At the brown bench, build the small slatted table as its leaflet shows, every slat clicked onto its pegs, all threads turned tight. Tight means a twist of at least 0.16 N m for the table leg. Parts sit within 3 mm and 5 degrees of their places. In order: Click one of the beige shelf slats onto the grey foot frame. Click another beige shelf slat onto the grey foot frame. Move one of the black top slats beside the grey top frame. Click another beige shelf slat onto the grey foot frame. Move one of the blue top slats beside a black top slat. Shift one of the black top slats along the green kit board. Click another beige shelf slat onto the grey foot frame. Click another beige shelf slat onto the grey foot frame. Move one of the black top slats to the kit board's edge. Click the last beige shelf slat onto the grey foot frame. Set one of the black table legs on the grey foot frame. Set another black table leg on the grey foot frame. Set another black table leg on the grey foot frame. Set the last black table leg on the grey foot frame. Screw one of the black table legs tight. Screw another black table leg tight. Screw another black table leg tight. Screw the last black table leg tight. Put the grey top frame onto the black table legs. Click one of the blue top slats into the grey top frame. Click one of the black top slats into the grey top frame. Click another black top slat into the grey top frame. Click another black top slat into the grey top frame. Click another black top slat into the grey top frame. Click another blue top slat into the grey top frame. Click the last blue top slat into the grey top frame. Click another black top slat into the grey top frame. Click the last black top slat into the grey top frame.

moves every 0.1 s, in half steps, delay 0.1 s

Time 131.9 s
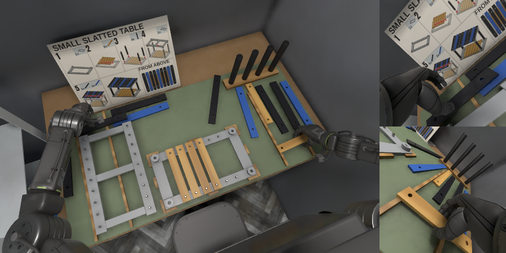C567 R609701315500600500462500592028t512518605i520559606m505559606r492534555l482533550e657607253 L407687332500600500534500406038t513486604i520435605m506436605r491466555l481466549e418630236

Rt501507499i499497499m500497499
Rt501516496i499495498m500495497r500500498l501501498
Rt502523493i499492497m500491496
Ri499491497r500500497l501500498
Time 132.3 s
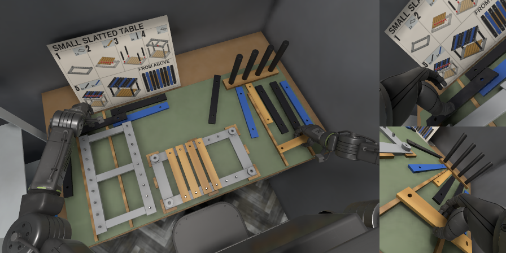C567 R609701315500600500462500592026t513520604i520558605m505558605r492534554l482533549e657607253 L407687332500600500534500406038t513486604i520435605m506436605r491466555l481466549e418630236

Ri498489497m499489496l500500498
Rt502520494r500500498l500500498
Rr500500498l500500498
hold
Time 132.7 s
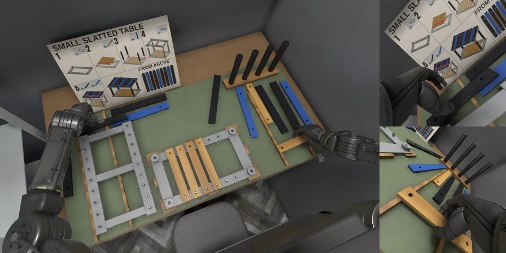C567 R609701315500600500462500592025t513520604i519558605m505558605r492533552l482533546e657607253 L407687332500600500534500406038t513486604i520435605m506436605r491466555l481466549e418630236

Rr500500498l500500498
hold
R497482497501498498500
R493464495501496498500r500501498l500501499
R470454489500484500500
R440458483500468500500
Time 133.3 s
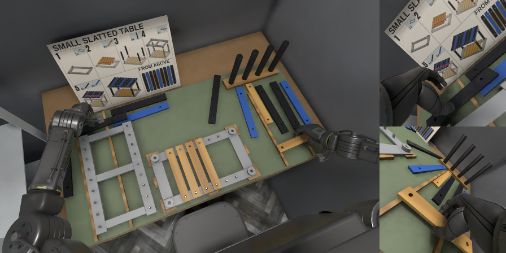C567 R609699315500600500461500592025t513520604i519558605m505558605r492534549l482534544e657606252 L407687332500600500534500406038t513486604i520435605m506436605r491466555l481466549e418630236

R401468475500448500500
R371476468500432500500
R354484464500422500500t501520494m500490497r499501499l500501499
R346488461499418502500
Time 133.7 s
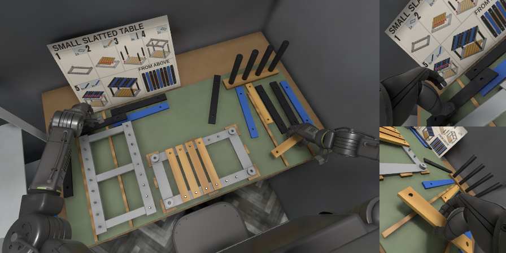C567 R596693312501600500440500580025t513520604i519558605m505558605r492534548l482534543e656603257 L407686332500600500534500406038t513486604i520435605m506436605r491466555l481466549e418630236

R344492460499418502500
R344492460499418502500
R345494459500418500500
R344496460500416500500
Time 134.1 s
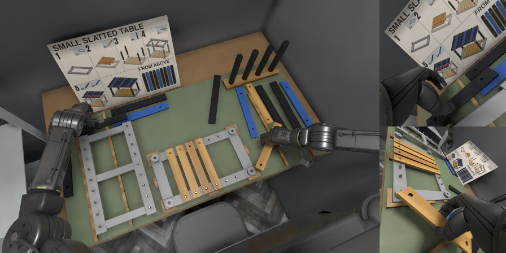C567 R570691306500600500410500544025t512520604i519558605m505558605r491535547l482535543e650608274 L407687332500600500534500406038t513486604i520435605m506436605r491466555l481466549e418630236

R344500460500416500500
R346502461499418502500e362524633
R358504463499424502500
R377506468499434502500
